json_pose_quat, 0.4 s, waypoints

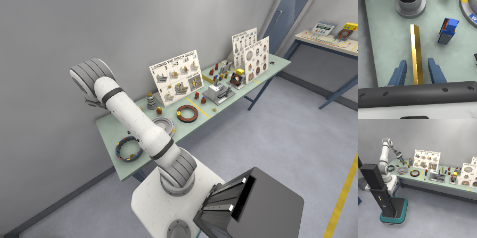R 610 -101 33, -24 -57 -79, -92 39 0, 42. Base. Head -49 53. Camera -28 93 680, 39 -46 -79, -76 -65 0
{"arm": {"position": [0.610, -0.101, 0.033], "rotation": [0.273, 0.520, -0.789, 0.181], "gripper": 0.042}, "base": [0.000, 0.000, 0.000], "head": [-0.863, 0.918]}

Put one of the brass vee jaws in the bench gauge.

{"arm": {"gripper": 0.000}}
